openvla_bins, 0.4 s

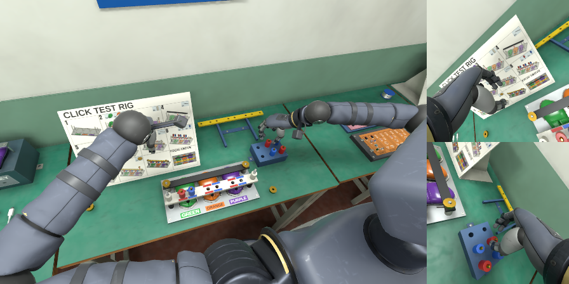R 220 -14 827, -6 61 79, -83 -47 31, 31, tips 15 24 124, 24 70 126, 6 70 125, -10 40 66, -22 39 60. L -190 6 637, -5 60 80, 29 77 -57, 32, tips 15 -23 124, 24 -70 125, 6 -70 126, -10 -40 66, -22 -39 59. Base. Camera 742, 5 -61 -79

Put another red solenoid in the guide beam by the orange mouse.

135 138 151 128 128 127 49 128 133 128 128 122 127 128 123 128 128 128 128 128 128 128 128 128 128 128 128 128 86 128 128 128 128 128 128 128 128 128 128 128 128 128 128 128 128 128 128
